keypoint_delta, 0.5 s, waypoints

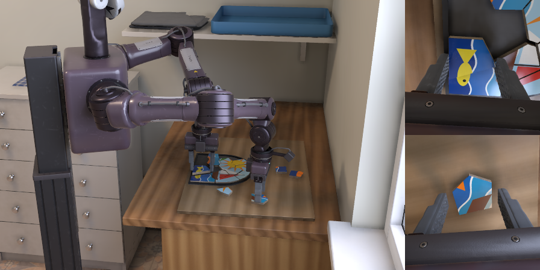R 180 844 1500, 0 100 0, -26 0 -97, 62. L -3 837 1672, 0 100 0, 99 0 -13, 58. Base. Camera 883, 0 39 92, 100 0 0

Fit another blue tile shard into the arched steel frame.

R498508499496500477509500525 L498507498516499499486500503 B500500500
